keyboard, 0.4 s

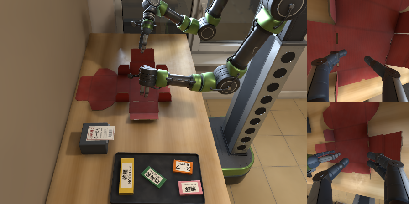R -34 737 1116, -20 94 -28, -5 27 96, 43, tips 0 -30 146, 12 30 147, -12 29 147. L -24 861 949, -9 94 34, -5 -34 94, 51, tips 0 24 145, 12 -34 148, -12 -53 148. Base. Camera 928, 2 72 70, 100 -3 0

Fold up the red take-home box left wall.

R> d2 f69 s54 k2 q2 l5 x26 thumb 0 6 0 index 0 -7 0 middle 0 -6 0 L> d4 r5 s88 k1 e1 l1 x20 index 0 3 0 middle 0 20 -2
